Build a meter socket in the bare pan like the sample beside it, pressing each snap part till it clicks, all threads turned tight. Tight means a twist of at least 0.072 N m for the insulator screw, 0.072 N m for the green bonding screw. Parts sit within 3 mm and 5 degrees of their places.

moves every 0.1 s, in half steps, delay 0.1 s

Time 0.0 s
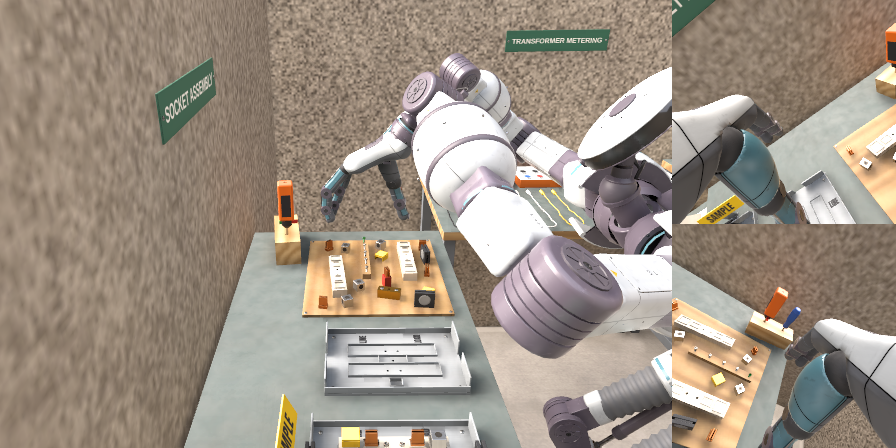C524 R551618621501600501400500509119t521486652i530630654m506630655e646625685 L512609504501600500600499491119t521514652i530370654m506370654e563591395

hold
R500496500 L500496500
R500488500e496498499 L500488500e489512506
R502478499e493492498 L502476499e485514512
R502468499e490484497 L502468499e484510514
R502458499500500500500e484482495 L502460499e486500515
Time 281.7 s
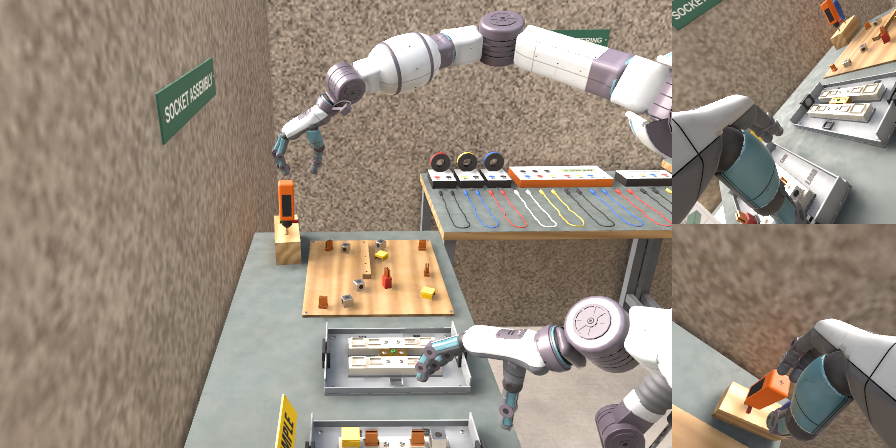C524 R474620606497600508400497498052t521521653i534594654m509594655e608542638 L549657427470595507580529448119t521514652i530370654m506370654e659573330

hold
Rt500497501i499505502m500495497
Rt500486502i496517503m498478485
Rt500474500i491528500m499463461
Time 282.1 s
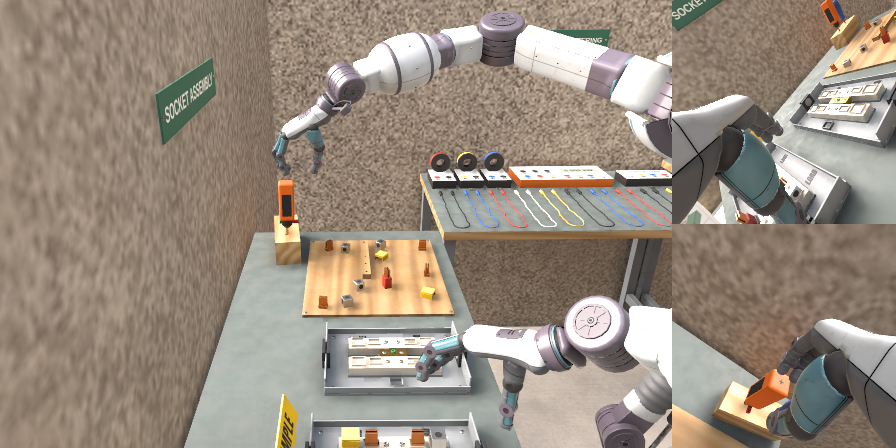C524 R474620606497600508400497498054t521520654i533597656m509591653e608542638 L549657427470595507580529448119t521514652i530370654m506370654e659573330

Rt500470498i491527497m500468449
Rt501477497i493519496m502482459
Ri496509497m501496480
Rm500498492
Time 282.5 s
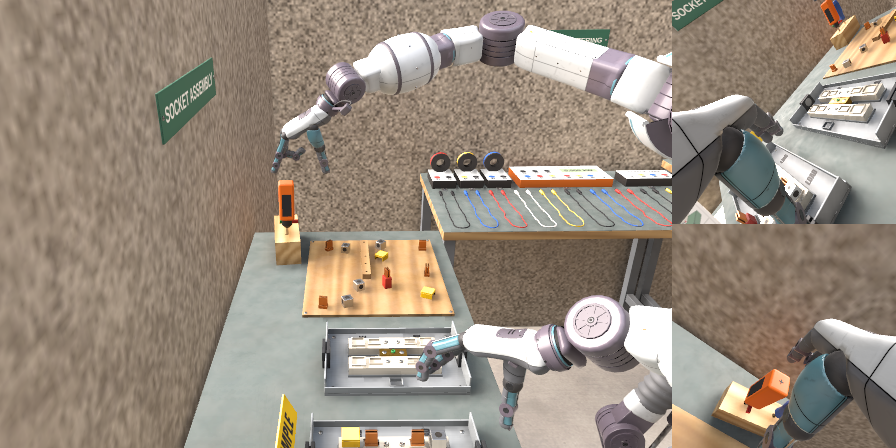C524 R474620606497600508400497498083t521488652i523628653m508555600e608542638 L549657427470595507580529448119t522514652i530370654m506370654e659573330

Rt500499500m500500494
hold
R503500495t499506502i499498501
R522500474500496498500t499510501i499495501
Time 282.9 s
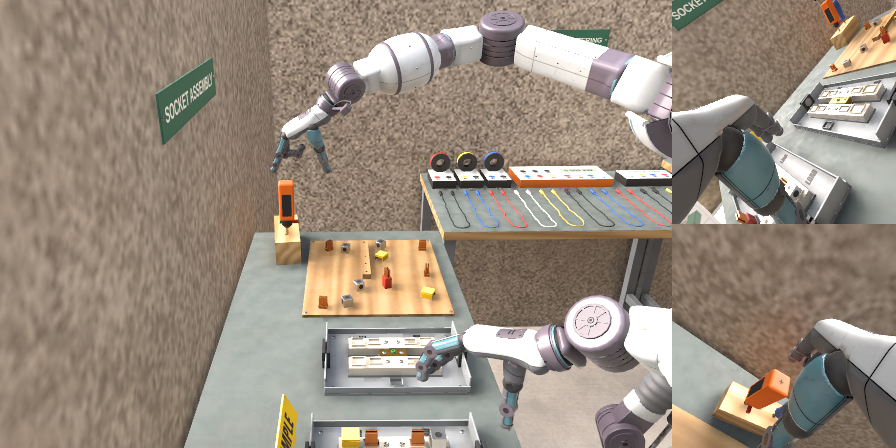C524 R474620606497600508400497498085t522486652i522628653m508554593e608542638 L549657427470595507580529448119t521514652i530370654m506370654e659573330

R543500445500490498500t500512501i500491501
R560500426498486498500t500511500i500490501
R567500419498484498500t500510500i500490500e523484516
R568502415498484498500t500511500i500490500e521482513
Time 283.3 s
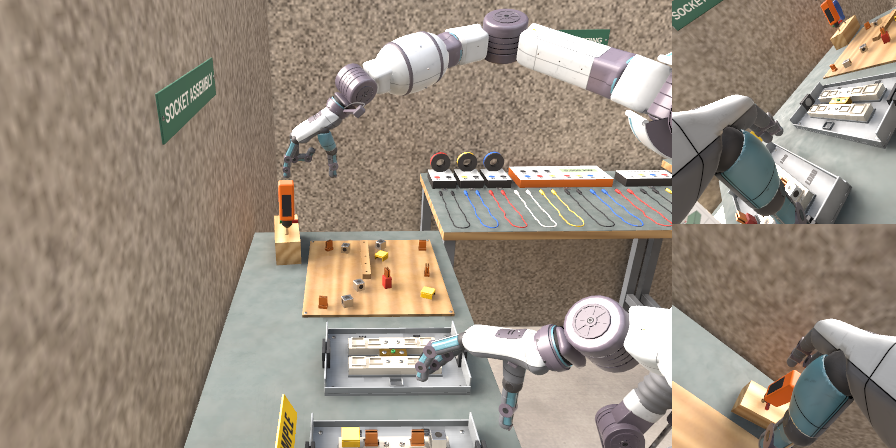C524 R485620593497600507401498490063t521502653i521616655m508554593e613540641 L549657427470595507580529448119t522514652i530370654m506370654e659573330

R566504415497484496500t500511500i500489500e516486509
R566516417497486496500t500512500i500489500e509496506
R562524418495486497500t500511500i500489500e507502507
R559544422495484497500t500510500i500489500e501510504
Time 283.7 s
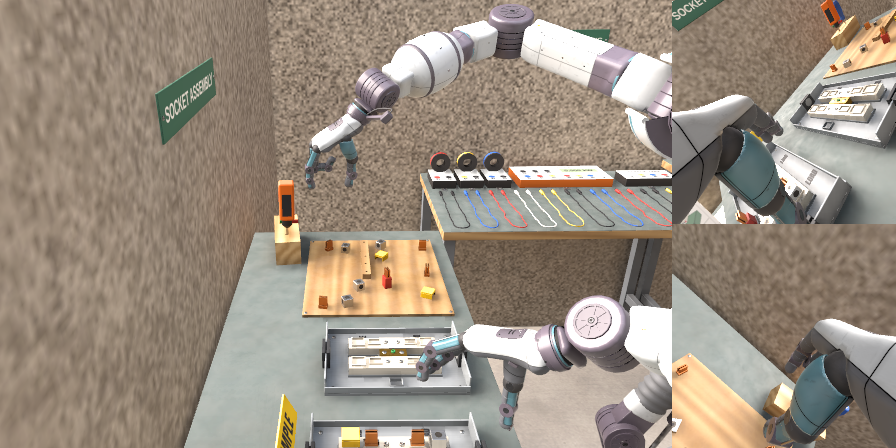C524 R498622576497600505402498480043t521515653i522602655m508554593e615538643 L549656427469595507580529448119t521514652i530370654m506370654e659572330

R557562431497484496500t500509500i500489500e494518501
R546572441497484496500t500509500i501489500
R538584451497484496500t500509500i501489500
R530600462497484496500t500508500i500495500e481544495
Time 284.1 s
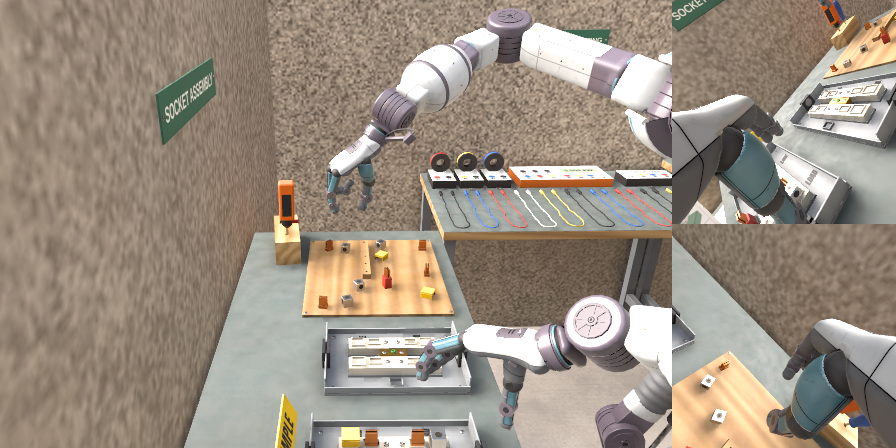C524 R507634565499600503404500471028t521525653i522591655m509554593e614541643 L549657427469595507580529448119t521514652i530370654m506370654e659573330

R523602469498486498500t500503500i500495500e478544492
R516604479496486499500t500503500e481548493
R512606486496486499500t501506499i501492499m500500499e481554493
R505592495498486498500t500501500i500499500m500501500e482546491
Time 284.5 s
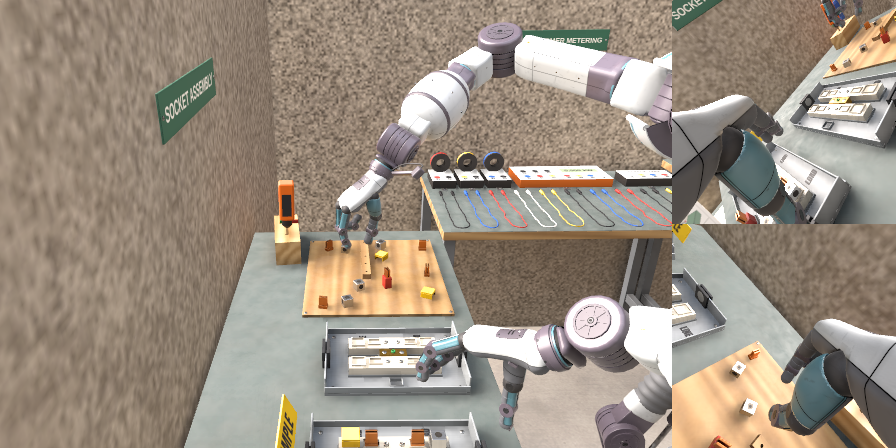C524 R512657559500600501408501460017t522531653i523584655m509554593e609553641 L549657427470595507580529448119t521514652i530370654m506370654e659573330

R502574498498490498500t500501500m500500501e484536491
R500550500m500500501e488524492
R502530500500498500500t500499500e496518499
R500506500500498502500e500504500
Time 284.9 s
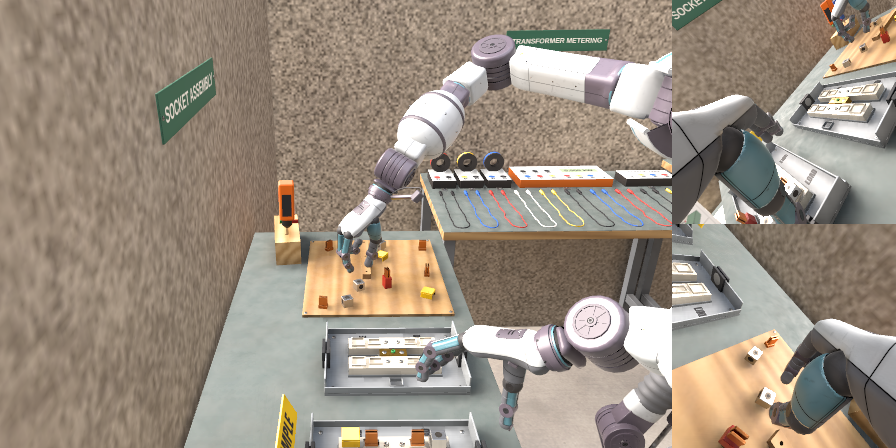C524 R512668559501600501410501456017t522532653i523584655m509554593e607558640 L549657427470595507580529448119t522514652i530370654m506370654e659573330

R502504500
hold
hold
hold
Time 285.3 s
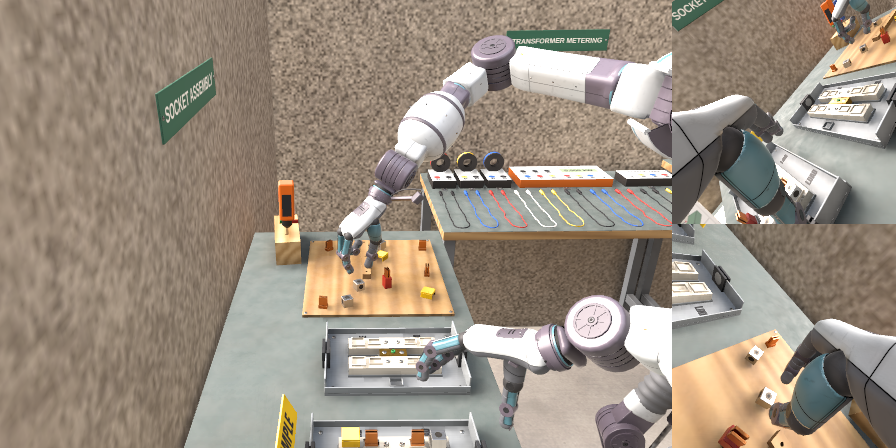C524 R512668558501600501411501455017t522531653i523584655m509554593e607558640 L549657427470595507580529448119t521514652i530370654m506370654e659573330

hold
hold
R499516494
R496532489498500498500
R498540490
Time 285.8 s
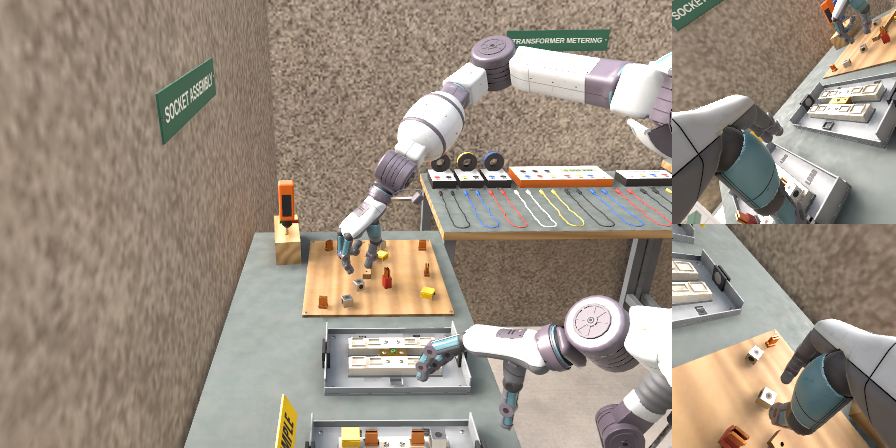C524 R512669558500600501411501455017t522531653i523584655m509554593e606559639 L549657427469595507580529448119t521514652i530370654m506370654e659573330

R495532497
R500528500
R502524500
R502516500
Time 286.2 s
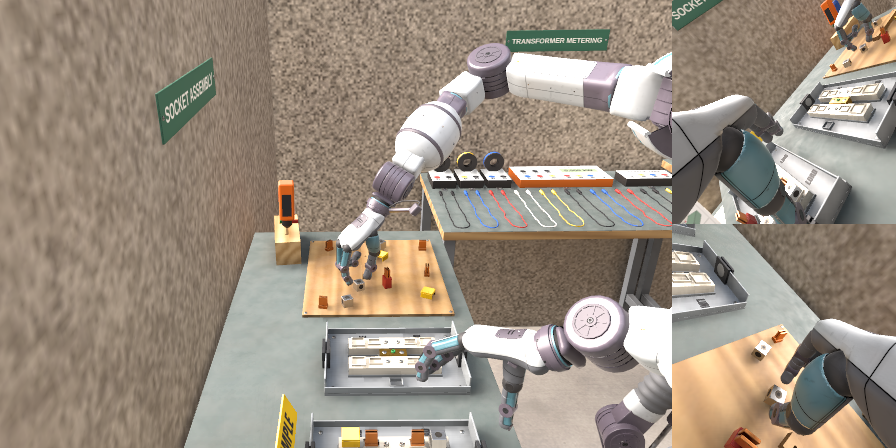C524 R512677557502600500411501455017t522531653i523584655m509554593e604564638 L549657427470595507580529448119t521514652i530370654m506370654e659573330

R500510500
hold
hold
hold
